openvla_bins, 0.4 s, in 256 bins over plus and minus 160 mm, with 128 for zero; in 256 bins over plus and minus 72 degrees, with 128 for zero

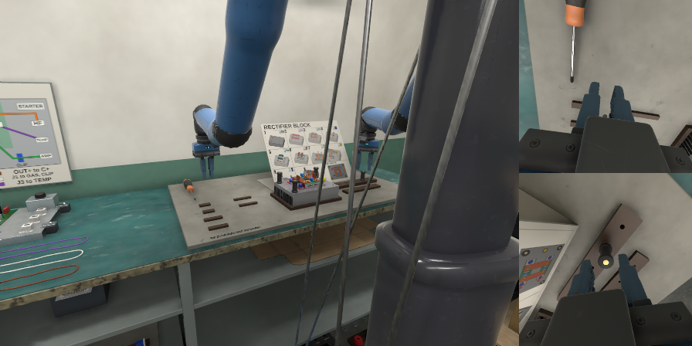R 464 -28 1128, 1 96 28, 94 9 -34, 34. L -201 3 983, 0 96 28, 91 -12 40, 18. Base. Camera 386, -1 -96 -28

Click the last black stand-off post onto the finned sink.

128 142 132 128 128 128 93 128 128 128 128 128 128 49 128 128 128
